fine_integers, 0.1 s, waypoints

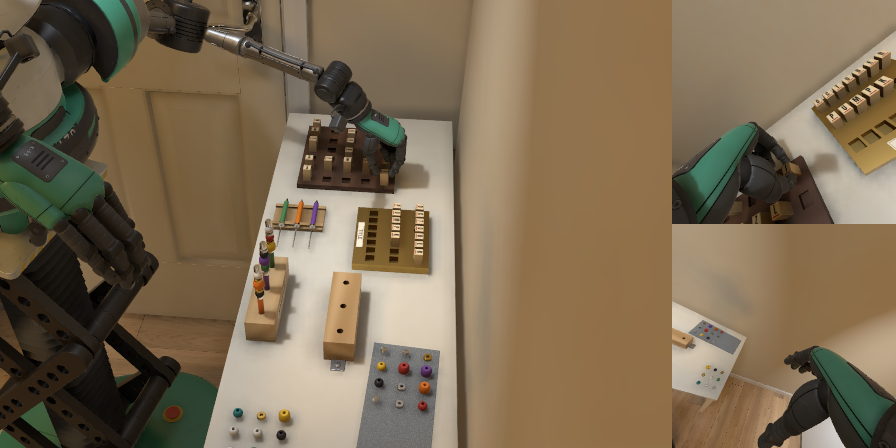R 367 -307 479, -1 0 -100, 100 0 -1, 96, tips 15 -12 123, 21 106 124, 4 106 125, -13 107 122, -28 104 102. L 486 457 44, 1 0 -100, -98 -22 -1, 4, tips 15 -32 124, 16 -59 125, 7 -43 74, -10 -40 65, -21 -39 59. Base. Camera 795 -789 1036, -24 71 -66, 95 31 0
36748,-30742,47888,-22158,-22173,83,9600,1497,-1206,12306,2111,10566,12423,396,10633,12532,-1254,10669,12162,-2815,10436,10223,48614,45685,4384,-24459,19584,-72,429,1514,-3177,12430,1608,-5892,12512,658,-4321,7377,-967,-4045,6547,-2118,-3894,5928,0,0,0

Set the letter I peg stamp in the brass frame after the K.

36750,-30772,47847,-22207,-22217,9,9600,1492,-1200,12307,2112,10562,12425,393,10631,12533,-1256,10666,12164,-2816,10434,10224,48625,45686,4651,-24462,19584,-73,0,1628,-4579,11972,1799,-4645,12020,657,-4313,7204,-968,-4045,6280,-2014,-3873,5670,-15,55,1
